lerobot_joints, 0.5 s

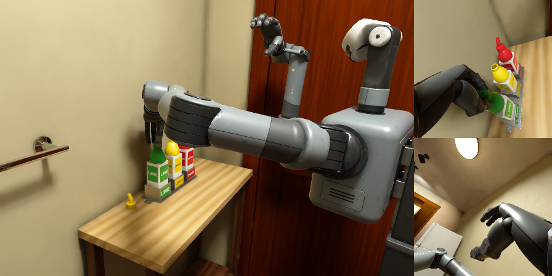R joints 57 8 11 127 93 -68 11, 369 18 572, -18 93 -32, 6 33 94, 68, tips 17 4 124, 27 89 125, 6 89 125, -16 89 121. L joints 86 78 -77 103 96 -49 12, 652 207 211, 2 -3 -100, -84 54 -4, 23, tips 17 -27 123, 25 -67 125, 6 -68 124, -14 -62 121. Torso joints 613. Base. Camera -114 829 521, 63 -73 -28, -75 -66 4
{"right_j1.pos": 57.4, "right_j2.pos": 7.9, "right_j3.pos": 10.7, "right_j4.pos": 127.2, "right_j5.pos": 93.4, "right_j6.pos": -68.3, "right_j7.pos": 10.6, "right_grip.pos": 71, "right_thumb_x.pos": 16.7, "right_thumb_y.pos": 4.3, "right_thumb_z.pos": 123.6, "right_index_x.pos": 27.4, "right_index_y.pos": 88.9, "right_index_z.pos": 124.7, "right_middle_x.pos": 5.6, "right_middle_y.pos": 89.3, "right_middle_z.pos": 124.8, "right_ring_x.pos": -16.3, "right_ring_y.pos": 88.7, "right_ring_z.pos": 121.2, "left_j1.pos": 85.8, "left_j2.pos": 78.1, "left_j3.pos": -77.2, "left_j4.pos": 102.8, "left_j5.pos": 95.7, "left_j6.pos": -49.3, "left_j7.pos": 12.5, "left_grip.pos": 24, "left_thumb_x.pos": 17.1, "left_thumb_y.pos": -27.5, "left_thumb_z.pos": 123.0, "left_index_x.pos": 25.3, "left_index_y.pos": -66.8, "left_index_z.pos": 124.7, "left_middle_x.pos": 5.6, "left_middle_y.pos": -68.0, "left_middle_z.pos": 123.9, "left_ring_x.pos": -13.9, "left_ring_y.pos": -62.2, "left_ring_z.pos": 120.8, "t1.pos": 613.2, "forward.pos": 0.0, "left.pos": 0.0, "turn_left.pos": 0.0}

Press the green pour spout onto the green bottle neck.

{"right_j1.pos": 57.4, "right_j2.pos": 7.9, "right_j3.pos": 10.7, "right_j4.pos": 127.1, "right_j5.pos": 93.4, "right_j6.pos": -68.3, "right_j7.pos": 10.6, "right_grip.pos": 72, "right_thumb_x.pos": 16.9, "right_thumb_y.pos": 3.8, "right_thumb_z.pos": 123.6, "right_index_x.pos": 27.8, "right_index_y.pos": 88.3, "right_index_z.pos": 124.7, "right_middle_x.pos": 5.6, "right_middle_y.pos": 89.0, "right_middle_z.pos": 124.8, "right_ring_x.pos": -16.8, "right_ring_y.pos": 88.8, "right_ring_z.pos": 121.2, "left_j1.pos": 85.1, "left_j2.pos": 77.8, "left_j3.pos": -77.4, "left_j4.pos": 102.7, "left_j5.pos": 95.0, "left_j6.pos": -48.5, "left_j7.pos": 12.6, "left_grip.pos": 8, "left_thumb_x.pos": 23.1, "left_thumb_y.pos": -67.5, "left_thumb_z.pos": 104.0, "left_index_x.pos": 23.3, "left_index_y.pos": -39.8, "left_index_z.pos": 113.7, "left_middle_x.pos": 5.6, "left_middle_y.pos": -55.0, "left_middle_z.pos": 119.0, "left_ring_x.pos": -14.4, "left_ring_y.pos": -62.5, "left_ring_z.pos": 120.9, "t1.pos": 613.2, "forward.pos": 0.0, "left.pos": 0.0, "turn_left.pos": 0.0}
